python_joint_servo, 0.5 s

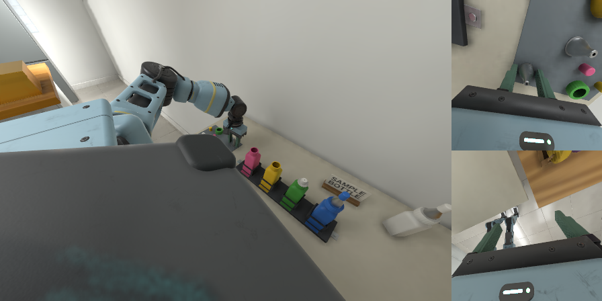R joints 122 80 -86 129 -80 100 -130, 352 -363 251, 0 -1 -100, 0 -100 1, 110. L joints 113 69 -120 82 94 -63 28, 466 532 21, -1 1 -100, -27 96 1, 38. Torso joints 446. Base. Head 58 47. Camera 132 68 560, 36 59 -73, 85 -52 0
right.servo_j([2.134, 1.397, -1.495, 2.256, -1.390, 1.749, -2.266])
right.gripper.move(0.110)
left.servo_j([1.977, 1.202, -2.090, 1.424, 1.648, -1.094, 0.481])
left.gripper.move(0.038)
torso.move(0.446)
base.move(0.000, 0.000, 0.000)
head.move(1.020, 0.812)

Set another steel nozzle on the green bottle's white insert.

left.servo_j([1.978, 1.203, -2.089, 1.425, 1.647, -1.094, 0.481])
left.gripper.move(0.019)
